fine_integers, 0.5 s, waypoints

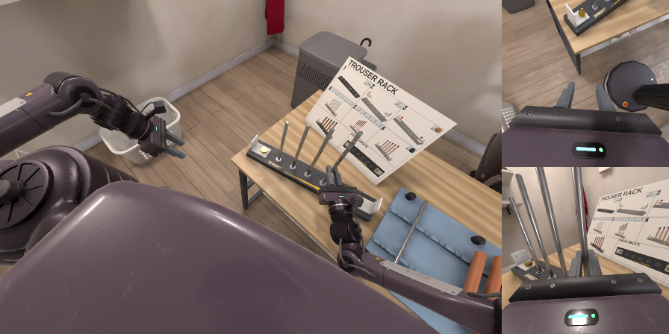R 526 -38 123, 87 50 1, 50 -87 0, 11. L 300 415 191, 35 -36 -87, -71 -71 0, 41. Base. Head 31 60. Camera 108 36 698, 43 26 -87, 51 -86 0
52583,-3775,12310,-19218,-5063,-19348,1088,29967,41477,19079,26374,-10898,7044,4088,0,0,0,5402,10477

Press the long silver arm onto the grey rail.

52554,-3782,11707,-19306,-5109,-19266,0,30087,41508,19028,26380,-10895,7024,4088,-6,3,3,5389,10478
